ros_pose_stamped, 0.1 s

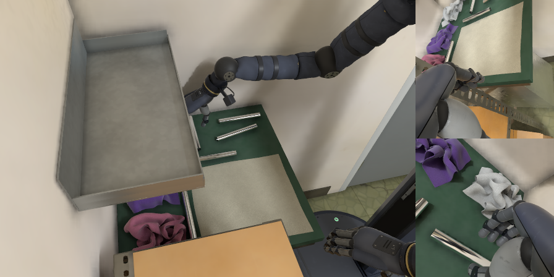R 557 -398 55, 0 0 -100, 100 -6 0, 39, tips 15 20 124, 21 74 126, 4 76 125, -12 76 122, -27 77 109. L 340 152 143, 0 0 -100, -45 89 0, 96, tips 15 12 123, 21 -106 124, 4 -106 125, -13 -107 122, -28 -104 102. Camera 713 286 818, -18 -62 -76, -96 28 -1
right_pose: {position: {x: 0.5573, y: -0.3983, z: 0.0554}, orientation: {x: -0.726, y: -0.687, z: 0.000, w: 0.001}}
right_gripper: {position: 0.0395}
right_thumb: {thumb_x: 0.0151, thumb_y: 0.0202, thumb_z: 0.1244}
right_index: {index_x: 0.0207, index_y: 0.0736, index_z: 0.1256}
right_middle: {middle_x: 0.0039, middle_y: 0.0758, middle_z: 0.1252}
right_ring: {ring_x: -0.0121, ring_y: 0.0756, ring_z: 0.1217}
right_little: {little_x: -0.0274, little_y: 0.0771, little_z: 0.1091}
left_pose: {position: {x: 0.3395, y: 0.1516, z: 0.1430}, orientation: {x: -0.233, y: 0.972, z: 0.000, w: 0.003}}
left_gripper: {position: 0.0960}
left_thumb: {thumb_x: 0.0150, thumb_y: 0.0120, thumb_z: 0.1231}
left_index: {index_x: 0.0211, index_y: -0.1056, index_z: 0.1242}
left_middle: {middle_x: 0.0040, middle_y: -0.1062, middle_z: 0.1253}
left_ring: {ring_x: -0.0125, ring_y: -0.1069, ring_z: 0.1215}
left_little: {little_x: -0.0281, little_y: -0.1044, little_z: 0.1022}

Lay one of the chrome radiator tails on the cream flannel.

right_pose: {position: {x: 0.5581, y: -0.3995, z: 0.0402}, orientation: {x: -0.726, y: -0.687, z: 0.000, w: 0.001}}
right_gripper: {position: 0.0310}
right_thumb: {thumb_x: 0.0151, thumb_y: 0.0282, thumb_z: 0.1234}
right_index: {index_x: 0.0207, index_y: 0.0676, index_z: 0.1246}
right_middle: {middle_x: 0.0039, middle_y: 0.0728, middle_z: 0.1252}
right_ring: {ring_x: -0.0121, ring_y: 0.0726, ring_z: 0.1217}
right_little: {little_x: -0.0274, little_y: 0.0757, little_z: 0.1091}
left_pose: {position: {x: 0.3395, y: 0.1516, z: 0.1429}, orientation: {x: -0.233, y: 0.972, z: 0.000, w: 0.002}}
